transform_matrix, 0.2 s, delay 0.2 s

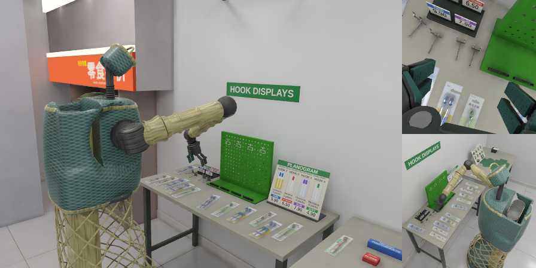R 706 121 160, 34 4 -94, 17 -99 2, 112. Base. Camera -499 -1481 798, 59 78 -21, 80 -60 2
matrix: 0.925 0.168 0.341 0.706 0.163 -0.986 0.043 0.121 0.344 0.016 -0.939 0.160; gripper: 0.112
base: 0.000 0.000 0.000

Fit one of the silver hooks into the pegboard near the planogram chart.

matrix: 0.932 0.120 0.341 0.707 0.112 -0.993 0.043 0.113 0.343 -0.002 -0.939 0.149
